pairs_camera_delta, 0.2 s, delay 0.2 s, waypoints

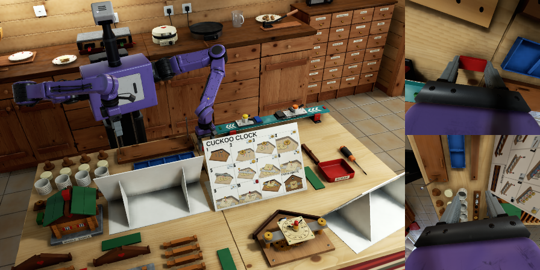R -363 -25 1442, 6 82 57, 44 49 -75, 57. L 20 58 1761, 6 82 57, -94 24 -24, 57. Base. Camera 1078, -6 -82 -57

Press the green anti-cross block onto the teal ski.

R: position x=-78 y=+53 z=-23 rotation rx=+2.3 ry=+31.6 rz=+24.9 | L: position x=-7 y=-74 z=-52 rotation rx=+0.2 ry=-0.4 rz=-0.5 grip=-10 | base forward=+0 left=+0 turn_left=+0.0
